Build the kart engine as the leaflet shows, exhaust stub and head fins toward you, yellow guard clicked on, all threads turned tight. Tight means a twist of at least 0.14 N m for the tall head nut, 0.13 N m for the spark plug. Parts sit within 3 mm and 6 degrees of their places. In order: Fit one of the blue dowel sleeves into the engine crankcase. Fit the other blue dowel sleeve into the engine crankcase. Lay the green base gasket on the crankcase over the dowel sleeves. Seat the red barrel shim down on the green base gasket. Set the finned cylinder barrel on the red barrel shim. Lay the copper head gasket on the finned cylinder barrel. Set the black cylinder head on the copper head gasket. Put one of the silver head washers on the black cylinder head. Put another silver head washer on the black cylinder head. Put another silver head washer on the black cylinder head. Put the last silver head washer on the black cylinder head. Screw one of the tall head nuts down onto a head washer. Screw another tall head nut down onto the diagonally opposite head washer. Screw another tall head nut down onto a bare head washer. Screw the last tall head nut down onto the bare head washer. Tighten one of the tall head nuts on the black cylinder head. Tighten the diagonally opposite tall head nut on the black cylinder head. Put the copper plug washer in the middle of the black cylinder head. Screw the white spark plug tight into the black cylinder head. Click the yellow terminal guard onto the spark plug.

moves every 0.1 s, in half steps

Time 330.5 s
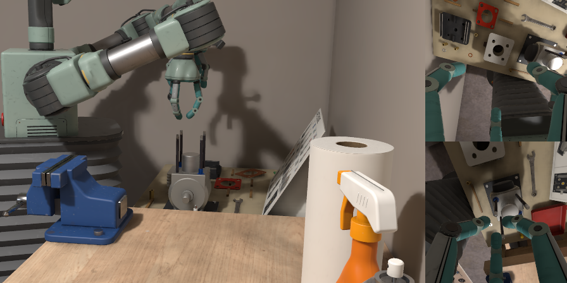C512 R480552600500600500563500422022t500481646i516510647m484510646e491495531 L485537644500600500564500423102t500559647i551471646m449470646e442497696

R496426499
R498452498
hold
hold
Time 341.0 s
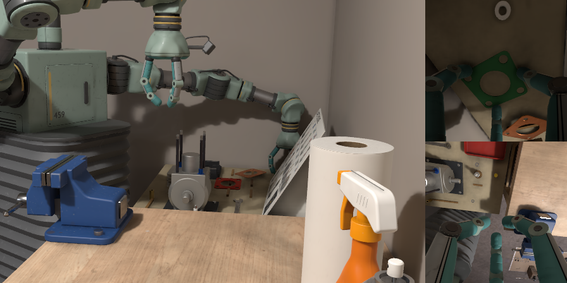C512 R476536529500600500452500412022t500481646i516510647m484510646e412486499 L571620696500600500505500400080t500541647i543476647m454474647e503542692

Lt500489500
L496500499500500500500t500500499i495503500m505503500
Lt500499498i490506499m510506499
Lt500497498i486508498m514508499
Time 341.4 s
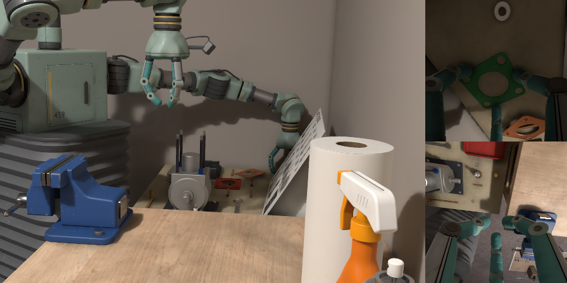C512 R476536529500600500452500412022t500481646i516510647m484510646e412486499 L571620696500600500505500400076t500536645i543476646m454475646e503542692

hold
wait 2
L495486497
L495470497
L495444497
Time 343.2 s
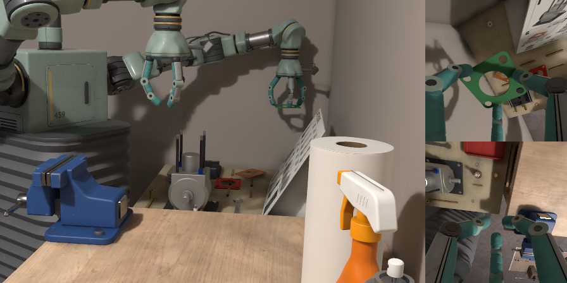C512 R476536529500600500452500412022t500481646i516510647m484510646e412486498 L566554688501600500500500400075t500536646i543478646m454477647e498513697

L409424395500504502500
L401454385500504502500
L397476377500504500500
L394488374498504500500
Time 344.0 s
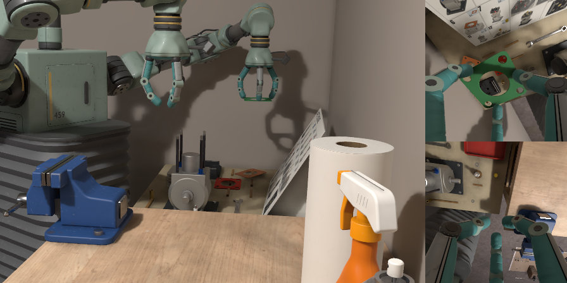C512 R476536529500600500452500412022t500481646i516510647m484510646e412486499 L536547651501600501496501400075t500536646i543478646m454477647e494512703

L394498372498504502500
L394498372
L394500370498504500500
L394500370
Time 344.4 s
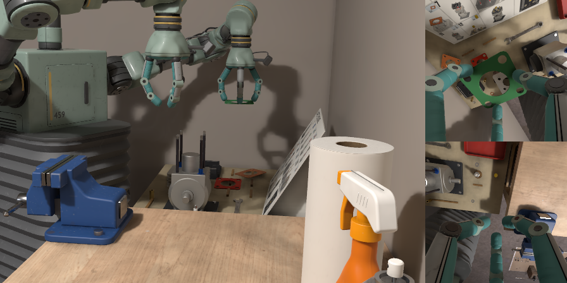C512 R476536529500600500452500412022t500481646i516510647m484510646e412486499 L520547631501600501495501400075t500536646i543478646m454477647e498510696

L394500370498504502500
L394500372498504502500
L394502372
L394508374498504500500
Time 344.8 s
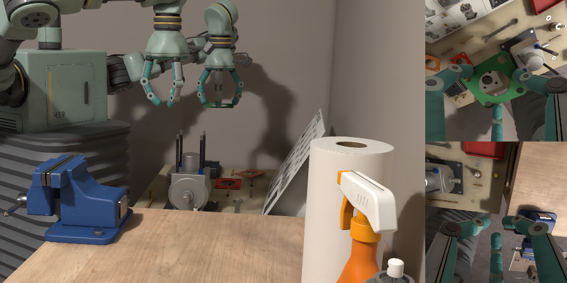C512 R476536529500600500452500412022t500481646i516510647m484510646e412486499 L504547611500600501493501400075t500536646i543478646m454477647e505508680

L397518377498504500500
L406534388498504500500
L417550404498504502500
L440558431
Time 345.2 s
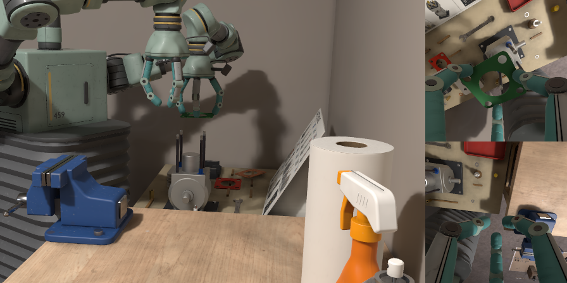C512 R476536529500600500452500412022t500481646i516510647m484510646e412486499 L490553594500600501490501400075t500536646i543478646m454477647e511509660

L462558459
L482540482
hold
L496506499
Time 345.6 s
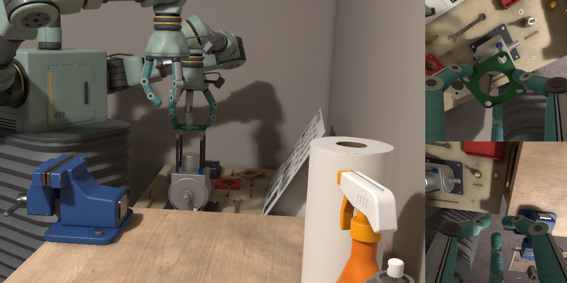C512 R476536529500600500452500412022t500481646i516510647m484510646e412486499 L487559590500600500490500400075t500536646i543478646m454477647e513513654

hold
hold
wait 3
L498498502
hold
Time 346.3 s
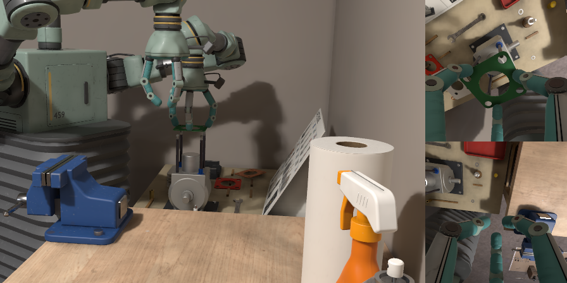C512 R476536529500600500452500412022t500481646i516510647m484510646e412486499 L487559590500600500490500400075t500536646i543478646m454477647e513514654

hold
hold
L498510498
L500520498
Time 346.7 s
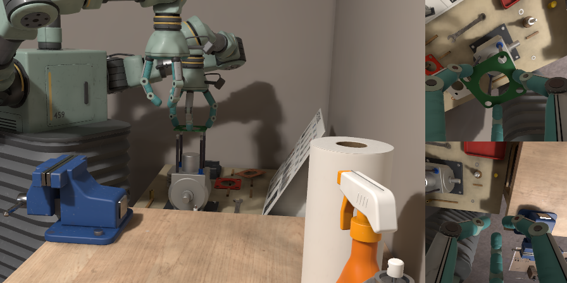C512 R476536529500600500452500412022t500481646i516510647m484510646e412486499 L487560590500600500490500400075t500536646i543478646m454477647e513514654

L500528498
L500530498
L498540500
L496552501
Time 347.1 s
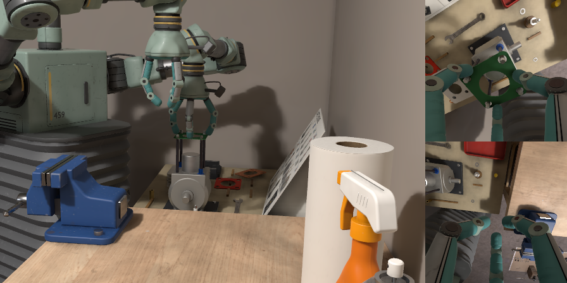C512 R476536529500600500452500412022t500481646i516510647m484510646e412486499 L488566590499600500490500400075t500536646i543478646m454477647e513517654

L496562501
L498566500500500498500
L498554500
L498540500
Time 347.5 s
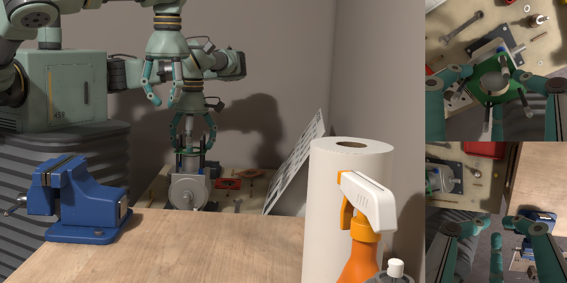C512 R476536529500600500452500412022t500481646i516510647m484510646e412486499 L488576590500600500490500400075t500536646i543478646m454477647e514524654

L496528501
L496522499
L496526501
L498532500
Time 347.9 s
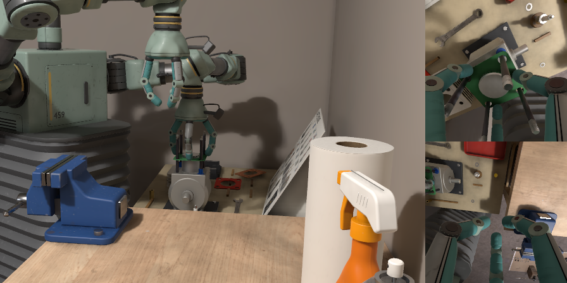C512 R476536529500600500452500412022t500481646i516510647m484510646e412486499 L488580590500600500490500400075t500536646i543478646m454477647e514526654

L498540500
L498544500
L498540500
L498530500
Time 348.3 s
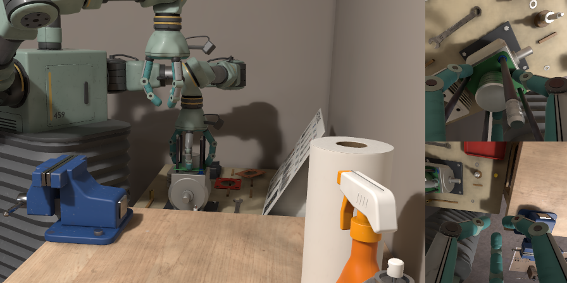C512 R476536529500600500452500412022t500481646i516510647m484510646e412486499 L488587590500600500490500400075t500536646i543478646m454477647e515531654

L498518498
hold
hold
hold
Lt500497499i487505498
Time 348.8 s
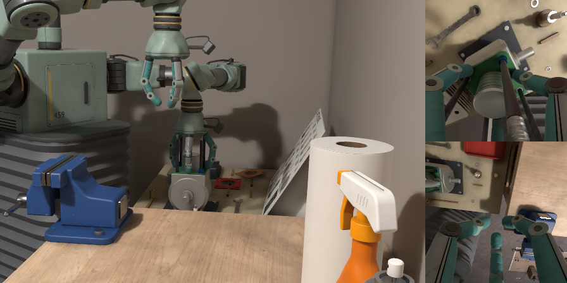C512 R476536529500600500452500412022t500481646i516510647m484510646e412486499 L488589590500600500490500400075t500536646i543478646m454477647e515532654

Lt500504501i492502500m509502500
Lt500515501i502496500m500497500
Lt500523501i509492500m494493500
Lt500520500i511491500m492493500
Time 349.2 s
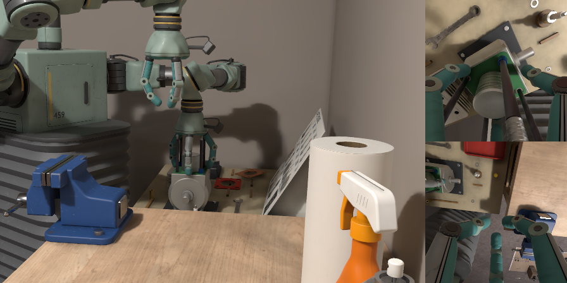C512 R476536529500600500452500412022t500481646i516510647m484510646e412486499 L488589590500600500490500400093t500554647i547473647m452473647e515532654

Lt500511500i508494500m491493500
L497498503
Lm499499500
Lm501501500
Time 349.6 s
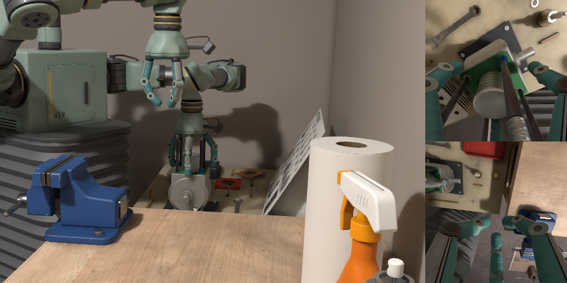C512 R476536529500600500452500412022t500481646i516510647m484510646e412486499 L488589590500600500490500400107t500561647i553469647m446468647e515532654

hold
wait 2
L498480498
L498460498
L498430498
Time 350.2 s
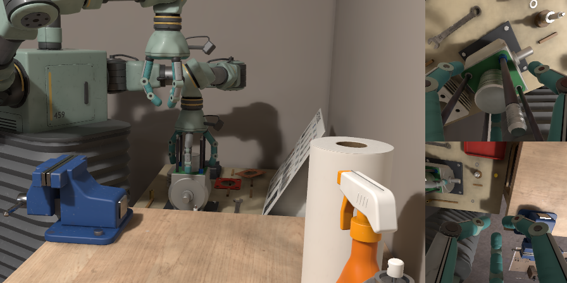C512 R476536529500600500452500412022t500481646i516510647m484510646e412486499 L488586590500600500490500400107t500561647i553469647m447469647e515531654

L498410500
L496394501
L496386501
L496384499
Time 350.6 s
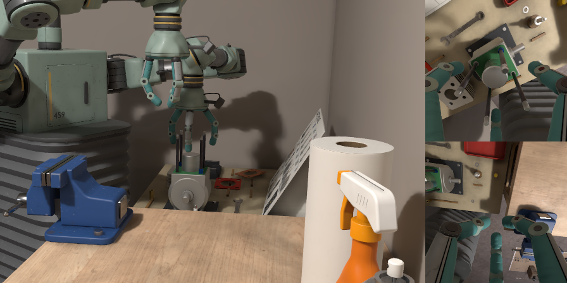C512 R476536529500600500452500412022t500481646i516510647m484510646e412486499 L488570590500600500490500400107t500561647i553469647m447469647e514522654

L496384499
L496386499
L496390501
L496406501
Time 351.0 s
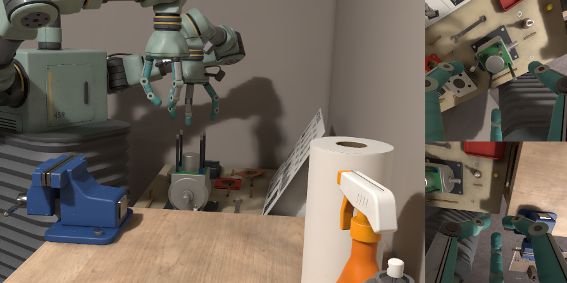C512 R476536529500600500452500412022t500481646i516510647m484510646e412486499 L488553590500600500490500401107t500561647i553469647m447469647e512510654

L498424500
L498452500
hold
hold
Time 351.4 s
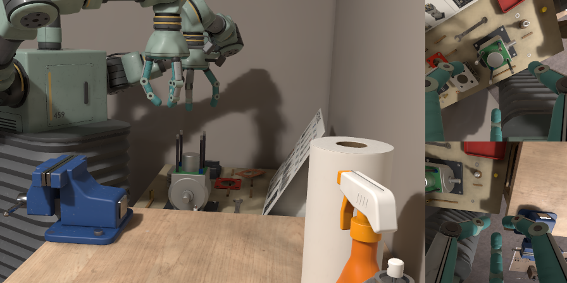C512 R476536529500600500452500412022t500481646i516510647m484510646e412486499 L488545590500600500490500401107t500561647i553469647m447469647e510504654

hold
hold
B500496499
B502485499
R495498497500500500500 B504469499
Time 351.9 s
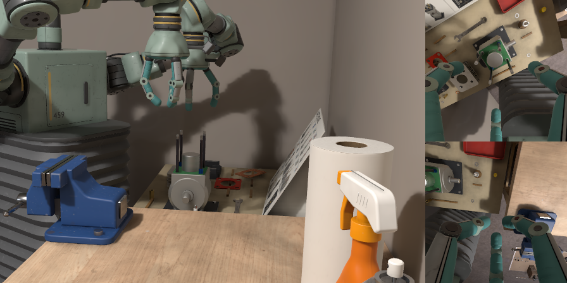C512 R475536529500600500452500412022t500481646i516510647m484510646e411486497 L487545589500600499490499401107t500561647i553469647m447469647e509504652

L492496490 B506454499
B506444499
B507440499
B506443499
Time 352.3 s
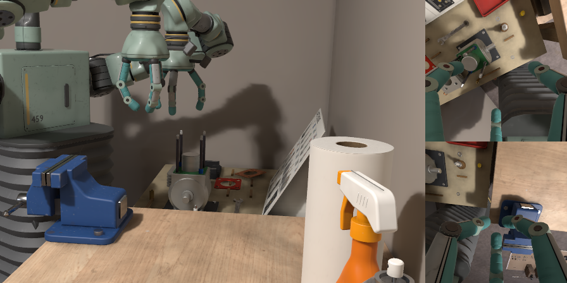C512 R464536507500600500452500412022t500481646i516510647m484510646e401486478 L476545568500600500489500401107t500561647i553469647m447469647e499503632

B505452499
B504466499
B502483499
hold
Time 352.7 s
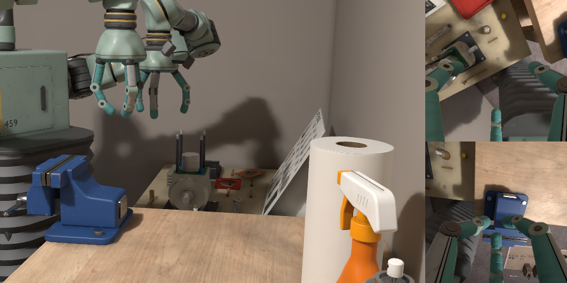C512 R456536494500600501452501412022t500481646i516510647m484510646e394486465 L469545555501600500489500401107t500561647i553469647m447469647e492504620

hold
hold
hold
L492496492
